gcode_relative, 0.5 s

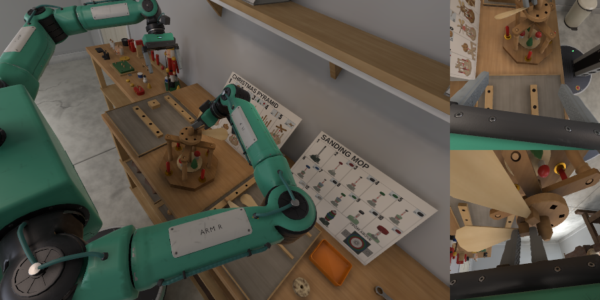R 547 30 237, -27 54 -80, -90 -43 2, 15. L 579 285 328, -11 -61 -79, -99 17 1, 110. Base. Camera 181 -432 773, 52 42 -74, 74 -65 14

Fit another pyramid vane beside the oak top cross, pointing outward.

T1 G91 G1 X0.2 Y0.4 Z-2.6 A0.0 B0.0 C0.0 S30.0
T2 G91 G1 X0.0 Y0.0 Z0.0 A0.0 B0.0 C0.0 S110.0
